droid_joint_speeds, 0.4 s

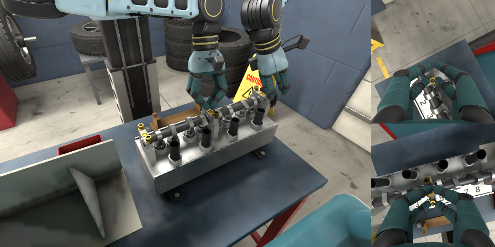R joints 86 4 -101 93 -111 83 16, 439 56 194, 28 -6 -96, -24 -97 0, 0, tips 19 -7 128, 19 7 128, -19 12 130, -19 -13 131. L joints 103 43 -122 108 -108 80 40, 483 256 195, 19 36 -91, 88 -47 0, 4, tips 19 10 131, 19 -10 131, -19 -13 132, -19 12 132. Torso joints 802. Base. Camera 796 -202 509, -66 35 -66, 48 88 0

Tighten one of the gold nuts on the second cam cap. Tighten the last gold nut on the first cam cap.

[-0.16, -0.25, 0.18, -0.52, 0.24, 0.49, 1.63, 1.00, 0.000, -0.016, 0.009, 0.000, 0.023, 0.012, 0.000, 0.023, 0.012, 0.000, -0.024, 0.014, 0.12, 0.39, -0.10, 0.10, 0.15, -0.70, -2.22, 0.97, 0.000, 0.000, 0.000, 0.000, 0.000, 0.000, 0.000, 0.006, -0.003, 0.000, -0.003, -0.003, -0.002, 0.000, 0.000, 0.000]
